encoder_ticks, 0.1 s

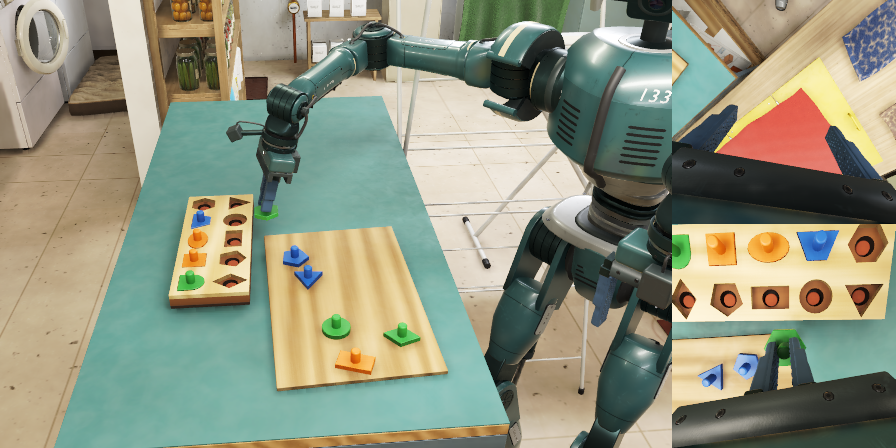R joints 84 80 -90 96 -102 74 45, 462 -492 98, 22 -12 -97, -45 -89 1, 15. L joints 103 49 -89 94 -80 101 -134, 480 254 240, 0 0 -100, 0 100 0, 110. Torso joints 442. Base. Camera 1133 421 755, -58 -62 -53, -73 69 0
3007,2956,1022,3138,886,2892,2556,15,3225,2611,1041,3121,1135,3195,524,110,442,0,0,2048

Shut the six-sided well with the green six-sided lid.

3016,2947,1007,3010,918,2862,2441,12,3222,2611,1039,3122,1133,3192,524,110,444,0,0,2048
